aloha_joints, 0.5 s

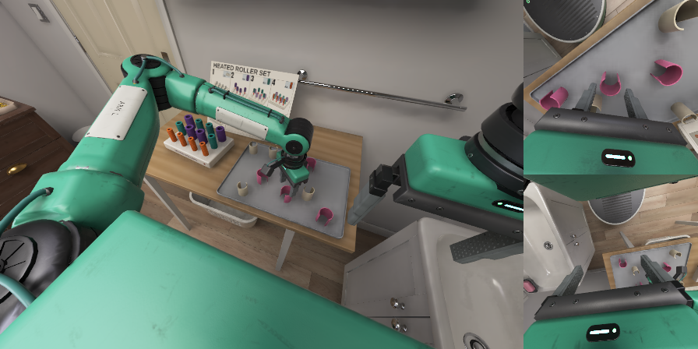R joints 118 34 -69 136 -48 96 -71, 269 -105 347, 0 1 -100, 0 100 1, 110. L joints 98 30 -106 117 90 -76 43, 476 78 79, 1 0 -100, 68 73 0, 54. Torso joints 614. Camera 126 29 560, 59 24 -77, 38 -92 0
[1.705, 0.530, -1.847, 2.041, 1.570, -1.332, 0.747, 0.49, 2.066, 0.594, -1.207, 2.371, -0.831, 1.674, -1.243, 1.00, 0.614]

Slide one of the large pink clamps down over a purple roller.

[1.666, 0.523, -1.869, 2.030, 1.523, -1.309, 0.753, 0.49, 2.066, 0.594, -1.207, 2.370, -0.831, 1.674, -1.243, 1.00, 0.614]
